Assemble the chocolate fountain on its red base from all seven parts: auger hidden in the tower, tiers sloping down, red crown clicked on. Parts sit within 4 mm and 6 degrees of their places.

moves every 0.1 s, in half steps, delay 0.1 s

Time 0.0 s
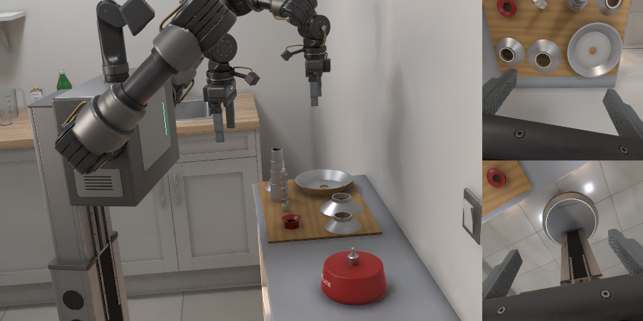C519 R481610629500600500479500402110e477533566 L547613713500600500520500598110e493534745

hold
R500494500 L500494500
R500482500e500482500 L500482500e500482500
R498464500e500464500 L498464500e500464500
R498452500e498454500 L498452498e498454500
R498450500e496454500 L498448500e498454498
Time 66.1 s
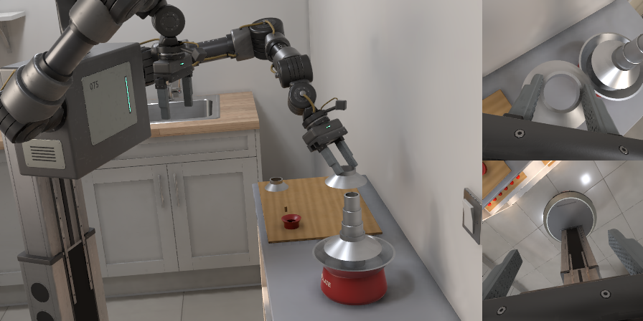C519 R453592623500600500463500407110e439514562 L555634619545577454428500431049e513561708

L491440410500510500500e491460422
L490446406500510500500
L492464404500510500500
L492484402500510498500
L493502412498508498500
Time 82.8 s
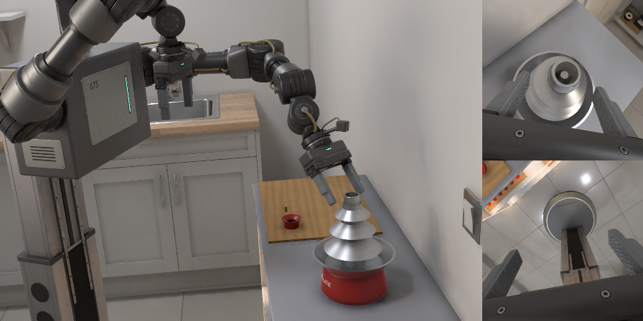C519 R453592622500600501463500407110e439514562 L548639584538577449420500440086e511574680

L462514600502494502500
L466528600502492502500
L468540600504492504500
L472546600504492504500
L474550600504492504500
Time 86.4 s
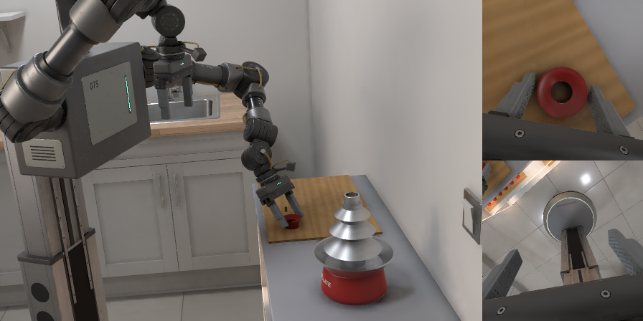C519 R453592623500600500463500407110e439514562 L523691668543583464436500423056e498603752

hold
L500498500
L500482498
L502460494
L507440478500502500500
L514428457500504500500
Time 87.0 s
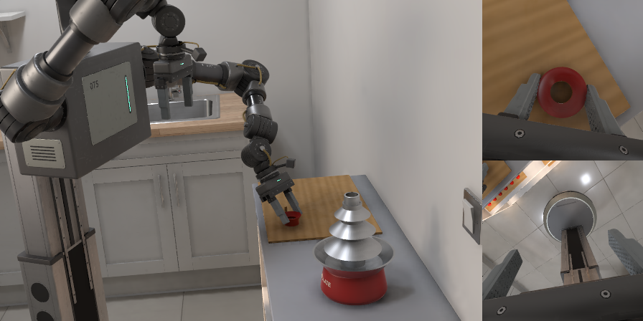C519 R453592623500600500463500407110e439514562 L523687668543583464436500423056e499601752

L520420437500506500500e541448444
L524418428502506500500
L526420422502506500500
L525424420500506500500
L525426422500506500500
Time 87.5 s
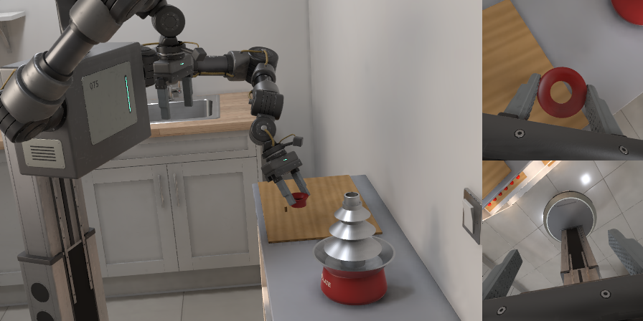C519 R453592622500600500463500407110e439514562 L529665650541583462432500427056e510585734

L525424420500506500500
L525428418500508500500
L527432414500508500500e516450423
L529436410500508500500
L529440408500506498500
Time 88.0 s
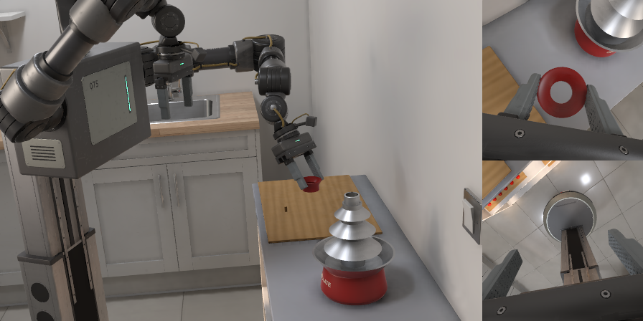C519 R453592623500600500463500407110e439514562 L536645628538583459427500431056e514572713

L531444408500508498500
L531448406500508500500
L530452404498508500500
L530458404500508498500
L532464404500506498500
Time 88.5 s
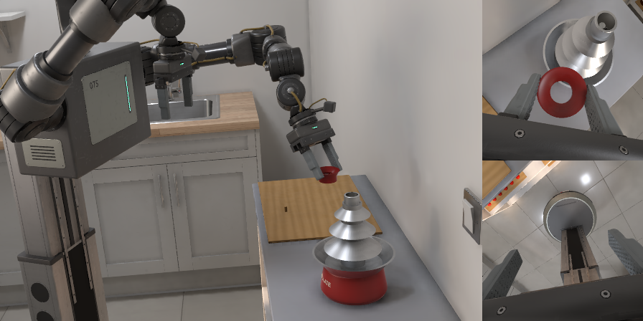C519 R453592623500600500463500407110e439514562 L544632602535583457423500437056e513565690

L531474406500506498500
L525488418
L522498433498504498500
L517508455
L512510473
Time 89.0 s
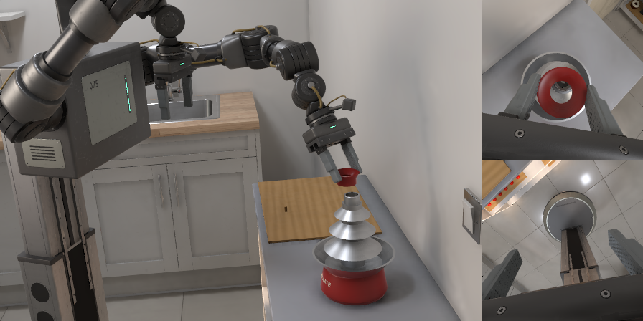C519 R453592622500600500463500407110e439514562 L551628580533583455420500441056e507565668

L505508490500500500500
hold
hold
hold
L498506500
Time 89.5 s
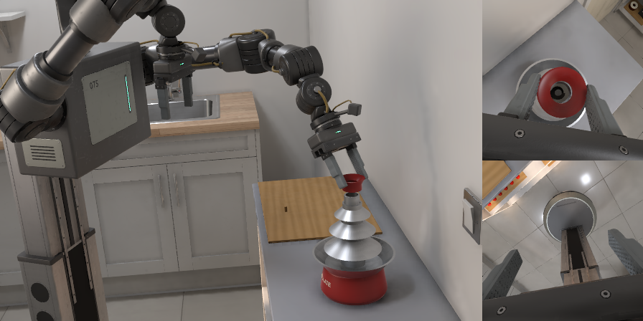C519 R453592623500600500463500407110e439514562 L552629578533583455420500441056e506566666

L498512500
L500514500
L500512500
L498512500
L498512500
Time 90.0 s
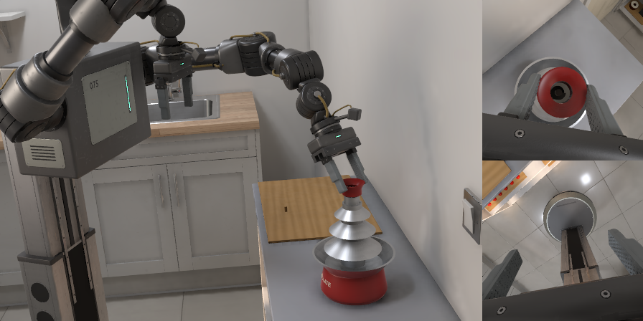C519 R453592623500600500463500407110e439514562 L552632578533583455420500441056e506568666

L500508500
hold
hold
hold
L498510500
L498522500
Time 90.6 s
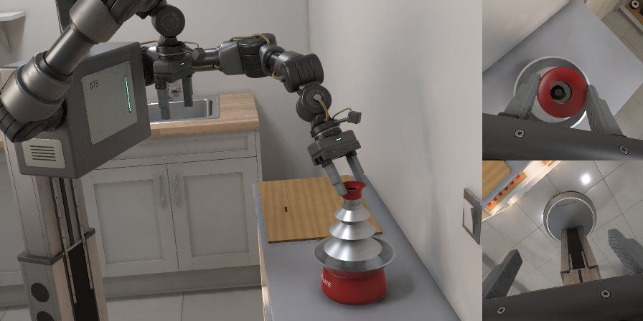C519 R453592623500600500463500407110e439514562 L552634578533583455420500441056e506569666

L500528500
L500532502
L500542500
L502548500
L500550500
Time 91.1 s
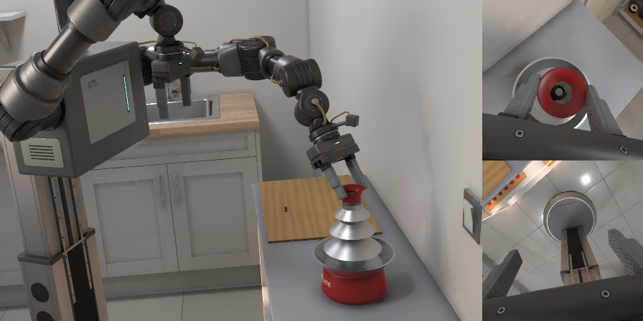C519 R452592623500600500463500407110e439514562 L552635578536581453420501441056e507571667

hold
L500530500
L500518500
L500512500
L500506500
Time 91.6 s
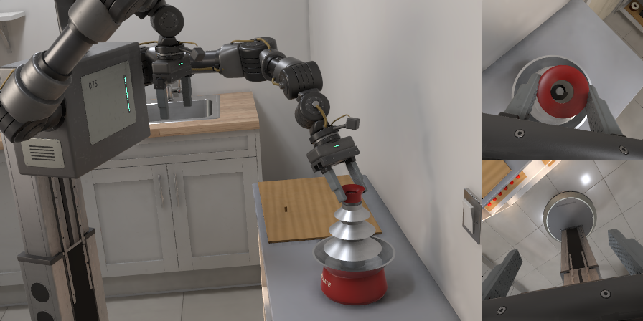C519 R453592623500600500463500407110e439514562 L552637578535582454420501441055e507571667

L500504500
hold
hold
L500504500502500502519
hold
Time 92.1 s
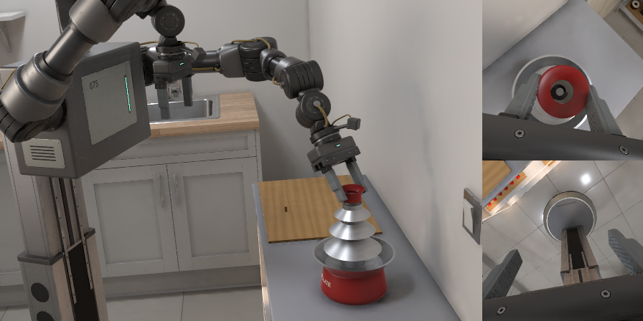C519 R453592623500600500463500407110e439514562 L552637578534582455420501441055e506571666

hold
hold
hold
hold
L492486508500500500526
L485472519
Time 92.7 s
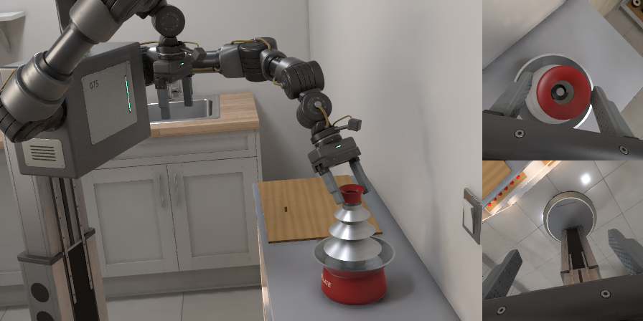C519 R453592623500600500463500407110e439514562 L552637578533583455420500441074e506571666

L476458535
L465454550
L454456563e518464575
L446464573e517466581
L444470575
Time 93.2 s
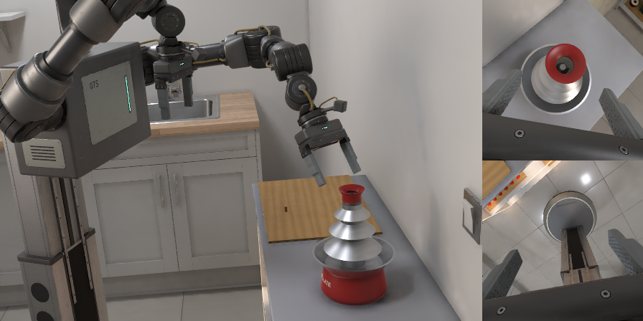C519 R453592622500600500463500407110e439514561 L544627588534583455420501441100e510564679

L448476567500500502500
L455480559
L465484546
L474488534
L483494521
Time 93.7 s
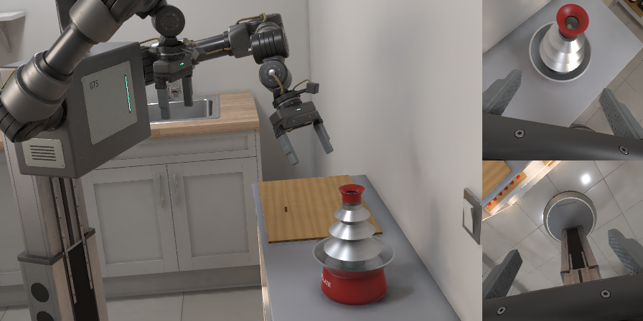C519 R453592623500600500463500407110e439514561 L531621606534583455420500440100e513558698

L493498510
hold
hold
hold
hold
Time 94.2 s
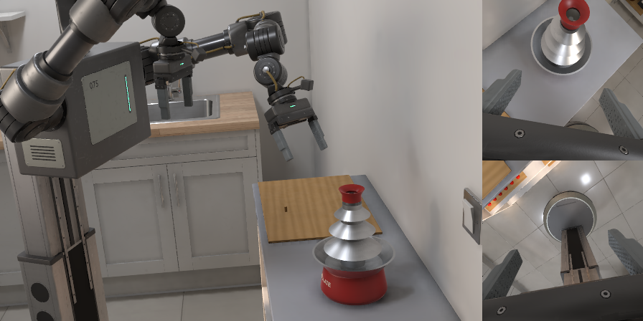C519 R453592623500600500463500407110e439514562 L530620608533583455420500441100e513558700

hold
hold
hold
hold
hold
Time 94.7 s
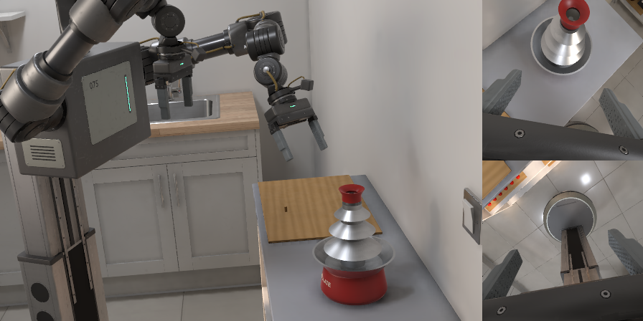C519 R453592623500600500463500407110e439514562 L530620608533583455420500441100e513558700

hold
hold
hold
hold
hold
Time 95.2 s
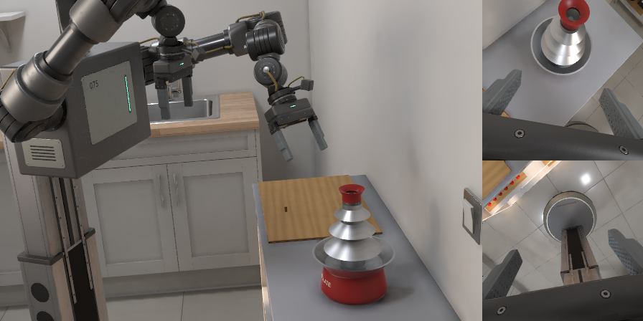C519 R453592623500600500463500407110e439514562 L530620608533583455420500441100e513558700

done
